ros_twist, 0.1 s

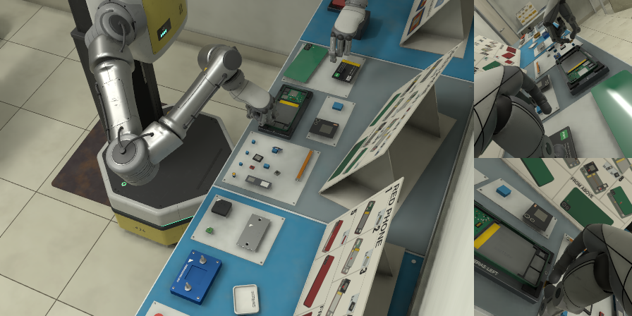R 527 -202 42, 1 1 -100, 100 -3 1, 0, tips 18 41 123, 19 61 124, 7 48 70, -11 45 62. L 642 96 62, 0 -21 -98, 0 98 -21, 28, tips 15 -20 122, 17 -82 124, 7 -47 81, -11 -43 72. Camera 1024 -1226 1292, -31 55 -78, 91 42 -7

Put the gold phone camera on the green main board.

right_twist: {linear: {x: 0.007, y: 0.135, z: -0.003}, angular: {x: -0.01, y: -0.01, z: -0.09}}
right_gripper: {position: 0.001}
right_thumb: {thumb_x: 0.000, thumb_y: 0.000, thumb_z: 0.000}
right_index: {index_x: 0.000, index_y: 0.000, index_z: 0.000}
right_middle: {middle_x: 0.000, middle_y: 0.000, middle_z: 0.000}
right_ring: {ring_x: 0.000, ring_y: 0.000, ring_z: 0.000}
left_twist: {linear: {x: 0.000, y: 0.000, z: 0.000}, angular: {x: 0.00, y: 0.00, z: 0.00}}
left_gripper: {position: 0.028}
left_thumb: {thumb_x: 0.000, thumb_y: 0.000, thumb_z: 0.000}
left_index: {index_x: 0.000, index_y: 0.000, index_z: 0.000}
left_middle: {middle_x: 0.000, middle_y: 0.000, middle_z: 0.000}
left_ring: {ring_x: 0.000, ring_y: 0.000, ring_z: 0.000}
